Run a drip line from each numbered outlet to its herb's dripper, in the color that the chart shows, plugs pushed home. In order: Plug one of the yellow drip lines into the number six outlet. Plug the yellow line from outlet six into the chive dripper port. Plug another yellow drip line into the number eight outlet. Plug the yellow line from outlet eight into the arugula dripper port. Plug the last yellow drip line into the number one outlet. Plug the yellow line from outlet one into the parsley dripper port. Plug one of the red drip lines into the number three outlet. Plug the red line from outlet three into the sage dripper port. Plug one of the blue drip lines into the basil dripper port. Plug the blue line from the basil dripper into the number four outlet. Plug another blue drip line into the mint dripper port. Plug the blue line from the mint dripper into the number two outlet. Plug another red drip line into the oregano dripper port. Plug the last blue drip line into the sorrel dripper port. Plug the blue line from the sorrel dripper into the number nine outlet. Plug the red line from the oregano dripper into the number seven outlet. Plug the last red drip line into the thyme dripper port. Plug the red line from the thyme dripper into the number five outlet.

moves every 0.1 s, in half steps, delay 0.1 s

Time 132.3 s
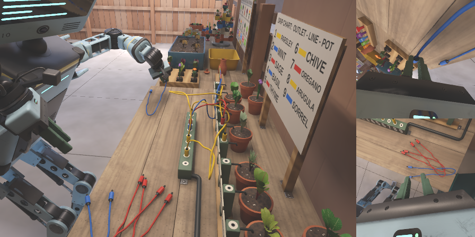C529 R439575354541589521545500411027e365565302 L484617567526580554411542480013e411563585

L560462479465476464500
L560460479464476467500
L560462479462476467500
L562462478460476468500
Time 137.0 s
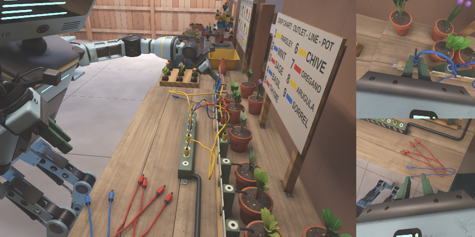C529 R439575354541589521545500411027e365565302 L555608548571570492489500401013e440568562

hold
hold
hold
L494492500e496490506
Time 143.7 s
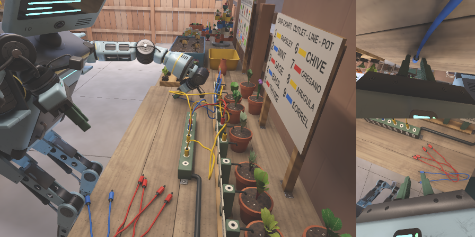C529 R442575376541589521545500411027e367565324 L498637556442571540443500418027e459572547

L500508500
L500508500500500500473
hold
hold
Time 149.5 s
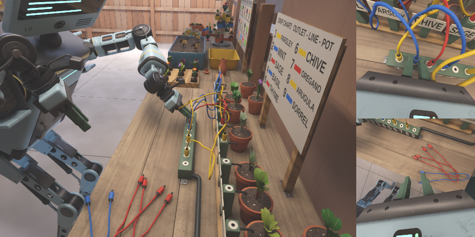C529 R442575375541589521545500411027e367565324 L517624475572569492489500401014e457553546

hold
L498496501500500500510
hold
hold
hold
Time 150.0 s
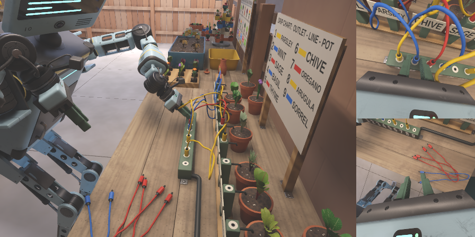C529 R442575376541589521545500411027e367565324 L516623475572569492489500401024e457553546

R502504499503502501500 L496496500
R506508500505508502500 L488488502
R511514500510518505500 L475474503
R517522500518528508500 L461458504
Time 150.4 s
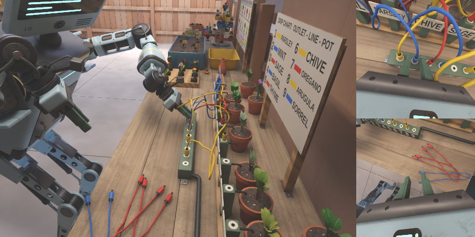C529 R443576376541589521543502410027e367565324 L515622475572569492489500401024e457552546

R525530497523536510500 L447444514501502502500e481456529
R529536497528542513500 L438434528501504504500e471446543
R532538499531546514500 L434432547505508507500e461446566
R532538499531548514500 L438436567506514510500e452466593
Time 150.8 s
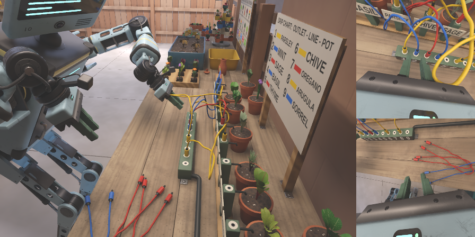C529 R448582375540588526517521404027e368566324 L504610478571570491488500401024e453543553

R532540500532548516500 L442444582507518512500e444492616
R532540500532546518500 L442452595508522514500e436522625
R532540499531546518500 L442454599508522516500e429542628
R532538499531546518500 L444456601506524515500e418544615
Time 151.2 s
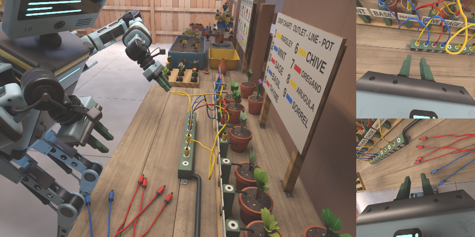C529 R455591375539586533478543413027e369568324 L490597495563576486474503403024e441541577

R532540499531544518500 L444456601506524515503e413554604
R532540499531544520500 L442454601506524515500e409552588
R532540499532544522500 L442456601506524515500e408548574
R532540499530544523500 L444454601505526513500e410546560
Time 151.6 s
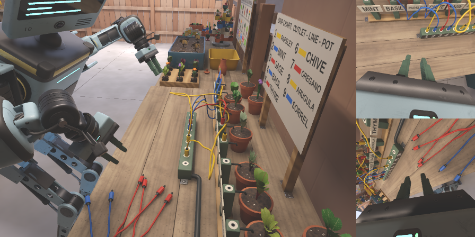C529 R462600375539583540444555438027e372570324 L477587517551583478457503410027e422552600

R532538499530544523500 L447458595505524513500e419540546
R532538499530544523500 L451462585504522511500e435532531
R533540498531542525500 L462470568504518509500
R533540498532542526500 L477482545503512507500
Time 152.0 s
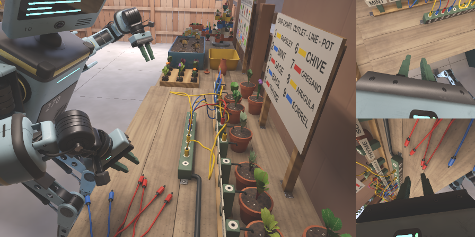C529 R468607375538580545421554470027e376572324 L466579536541587473443502418027e404561610

R532540499530542527500 L488490526
R532540499530540527500 L495496510501502502500
R532540499530540529500
R532538499530540529500
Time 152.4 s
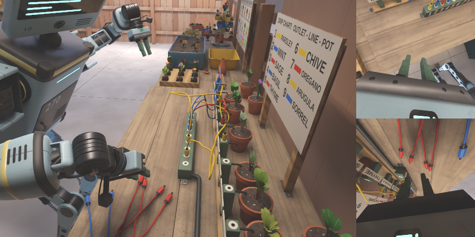C529 R476617374537576552408536514027e382575326 L462575544535589471436500423027e399562612

R530536499528538528500
R525532499525532525500
R522526500520526518500
R515516499513518512500
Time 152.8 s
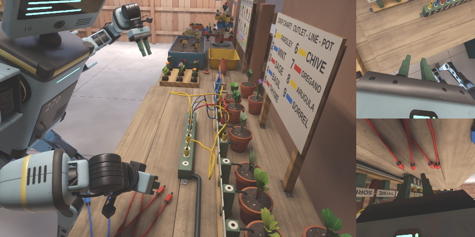C529 R483625374537573558411509545027e388579328 L462575544535589471436500423027e400562612

R506510500507508508500
R502502499503504503500
hold
R500500500
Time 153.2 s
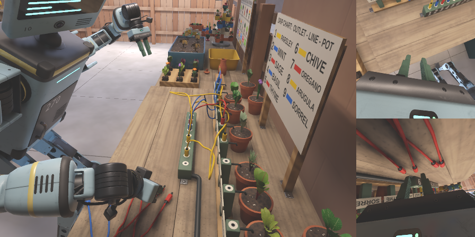C529 R485627374537571560415499553027e389580328 L462575544535589471436500423027e400562612

hold
R504506505
R508518516
R511530524
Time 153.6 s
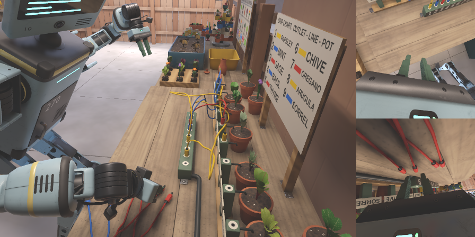C529 R485628374537571560415500553027e390581328 L462575544535589471436500423027e400562612

R511538524500502500500
R508536514e510506505
R503526507
R501512502
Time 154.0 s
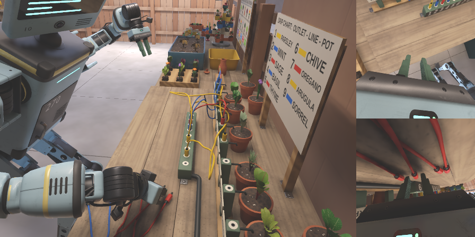C529 R487635378538571560416500554027e393583330 L462575544535589471436500423027e400562612

R498506501
hold
hold
R498506501500500500473
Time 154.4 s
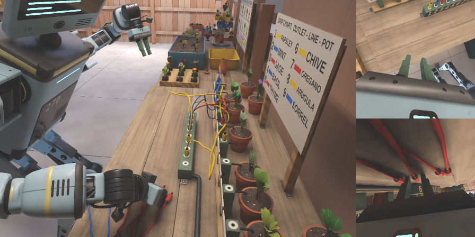C529 R487636379538571560416500554027e393583330 L462575544535589471436500423027e400562612

hold
hold
hold
hold
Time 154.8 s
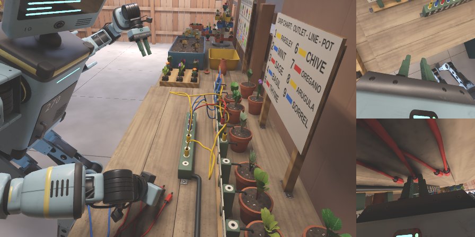C529 R487636379538570560416499554014e393583330 L461575544535589471436500423027e400562612

hold
R503496497
R503484497497498499500
R504468494493494494500
R505456490487490488500
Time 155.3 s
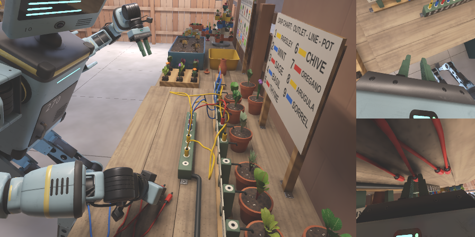C529 R488634378538571559415501553014e393583330 L462575544535589471436500423027e400562612

R510454481480484480500
R515456473471478475500
R518458468467472470500
R519460465464470469500
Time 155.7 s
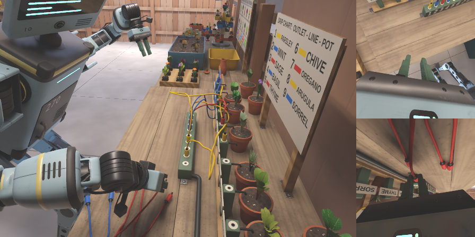C529 R490624374543574552411524538014e392579329 L462575544535589471436500423027e400562612

R518464463463470469500
R520464462461470470500
R520464462460470473500
R520466462458470475500
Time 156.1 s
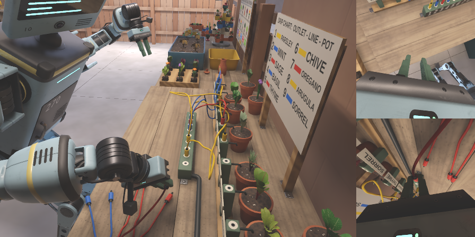C529 R494616366549577541415552506014e392577329 L462575544535589471436500423027e400562612

R520466462458470475500e504482500
R522466462459470477500
R520466462458470480500
R520466462457468482500
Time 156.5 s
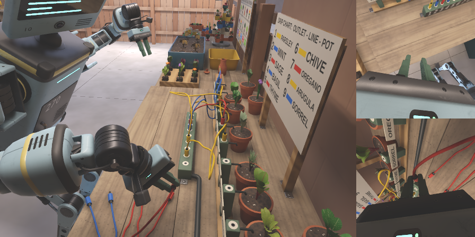C529 R498610358555578530426562473014e393574329 L462575544535589471436500423027e400562612

R520464462457468482500
R520464462455468483500
R520466462454470486500
R520466462455470487500
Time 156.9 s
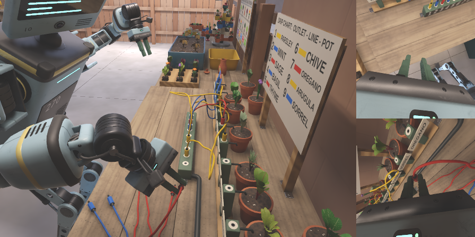C529 R503601349560578516448553433014e395571330 L462575544535589471436500423027e400562612

R519466461453470490500
R520464462451468491500e513482506
R522466464452470493500e511480506
R524470463455472494500
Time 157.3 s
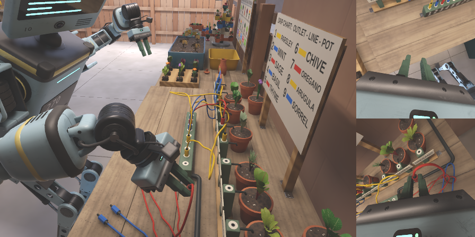C529 R508593340564577503471527408014e398569331 L462575544535589471436500423027e400562612

R537482467462476495500
R552500474469482497500
R568522481481488496500
R574538487491494499500
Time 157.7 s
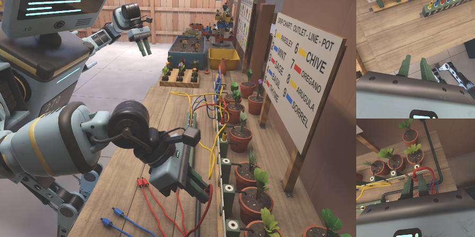C529 R515590334567574494487504401014e404567334 L461575544535589471436500423027e400562612

R565544492
R550542496
R531532497
R516518498
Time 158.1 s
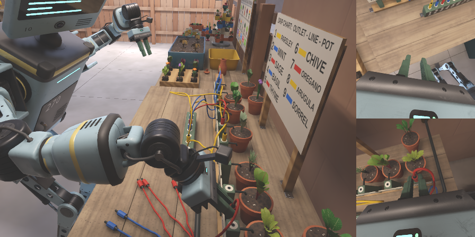C529 R530600331567574493489500401014e417569343 L462575544535589471436500423027e400562612

R506508500
R503504501
hold
hold
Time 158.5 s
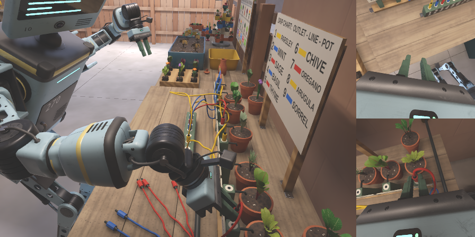C529 R532601331567574493489500401014e419570345 L462575544535589471436500423027e400562612

R500500500
hold
hold
hold
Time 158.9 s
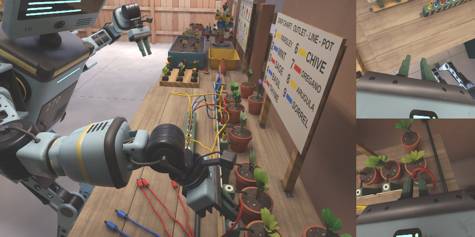C529 R532601331567574493489500401014e419571345 L462575544535589471436500423027e400562612

hold
hold
hold
hold
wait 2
